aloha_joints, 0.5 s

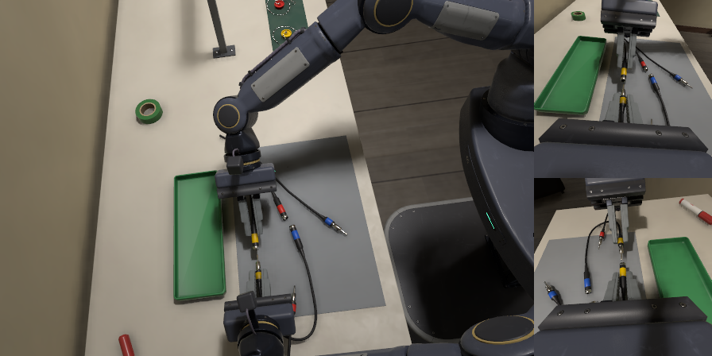R joints -5 69 -3 54 39 61 73, 637 23 46, 0 77 -64, 100 0 0, 12. L joints 14 67 6 52 31 72 66, 637 121 48, 0 -82 -57, -100 0 0, 12. Torso joints 528. Camera 576 309 795, 3 -46 -89, -99 10 -9
[0.242, 1.161, 0.111, 0.905, 0.535, 1.253, 1.160, 0.10, -0.092, 1.206, -0.061, 0.950, 0.679, 1.059, 1.276, 0.11, 0.528]

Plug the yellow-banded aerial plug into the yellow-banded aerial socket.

[0.330, 1.242, 0.191, 0.846, 0.617, 1.334, 1.095, 0.00, -0.013, 1.242, 0.012, 0.929, 0.737, 1.101, 1.193, 0.00, 0.528]
